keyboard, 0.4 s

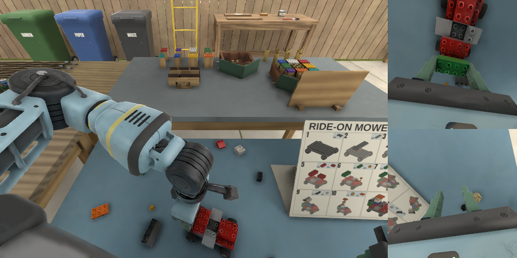R 345 434 46, 1 100 0, -37 0 -93, 41. L -5 470 178, 1 100 0, -37 0 -93, 63. Base. Head 20 43. Camera 1296, 0 68 73, 100 0 0

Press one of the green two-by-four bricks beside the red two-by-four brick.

L> f19 w1 x10
